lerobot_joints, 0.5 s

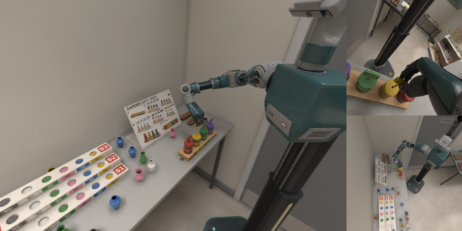R joints -12 68 -2 97 103 -100 -118, 285 -375 192, -6 7 -100, -58 81 9, 2, tips 14 39 124, 23 56 125, 6 56 125, -10 43 56, -22 42 51. Torso joints 913. Base. Camera 511 478 780, -7 -85 -53, -100 6 3
{"j1.pos": -11.7, "j2.pos": 68.2, "j3.pos": -1.6, "j4.pos": 96.9, "j5.pos": 103.1, "j6.pos": -100.3, "j7.pos": -118.0, "grip.pos": 2, "thumb_x.pos": 13.9, "thumb_y.pos": 39.2, "thumb_z.pos": 124.0, "index_x.pos": 23.1, "index_y.pos": 56.2, "index_z.pos": 125.0, "middle_x.pos": 6.0, "middle_y.pos": 55.6, "middle_z.pos": 125.2, "ring_x.pos": -10.2, "ring_y.pos": 42.8, "ring_z.pos": 56.2, "little_x.pos": -21.8, "little_y.pos": 41.7, "little_z.pos": 50.8, "t1.pos": 912.9, "forward.pos": 0.0, "left.pos": 0.0, "turn_left.pos": 0.0}

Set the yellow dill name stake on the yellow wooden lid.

{"j1.pos": -4.7, "j2.pos": 65.9, "j3.pos": -11.1, "j4.pos": 96.7, "j5.pos": 98.6, "j6.pos": -101.2, "j7.pos": -121.6, "grip.pos": 0, "thumb_x.pos": 14.3, "thumb_y.pos": 57.3, "thumb_z.pos": 117.0, "index_x.pos": 21.5, "index_y.pos": 47.4, "index_z.pos": 121.3, "middle_x.pos": 5.4, "middle_y.pos": 45.5, "middle_z.pos": 120.2, "ring_x.pos": -10.6, "ring_y.pos": 42.3, "ring_z.pos": 56.0, "little_x.pos": -21.4, "little_y.pos": 41.7, "little_z.pos": 50.7, "t1.pos": 913.0, "forward.pos": 0.0, "left.pos": 0.1, "turn_left.pos": 0.0}
